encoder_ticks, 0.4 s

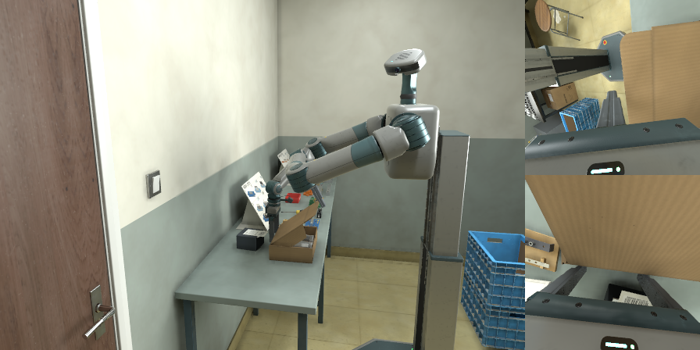R joints 71 22 -110 69 81 -59 53, 657 -161 49, 0 0 -100, 0 100 0, 120. L joints 65 4 -82 92 94 -98 -1, 402 -99 250, -47 0 -88, 88 0 -47, 0. Torso joints 939. Base. Camera 299 1650 775, 22 -95 -21, -98 -22 -1
2852,2295,799,2832,2968,1382,2653,120,2789,2090,1112,3096,3112,936,2033,0,939,0,0,2048

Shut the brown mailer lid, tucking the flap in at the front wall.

2852,2295,799,2833,2968,1382,2653,120,2778,2092,1093,3091,3066,956,2019,0,939,0,0,2048
